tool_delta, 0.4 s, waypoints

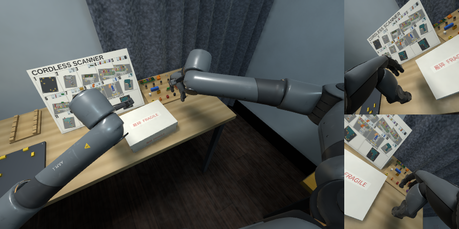R 27 447 533, 4 100 2, -45 0 89, 39, tips 17 8 123, 27 84 125, 6 44 75, -13 40 67. L -237 442 334, 0 100 -1, 67 0 -75, 60, tips 17 -9 124, 27 -85 125, 6 -85 125, -13 -41 67. Base. Camera 611, 0 74 67, 100 0 0

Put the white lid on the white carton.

done
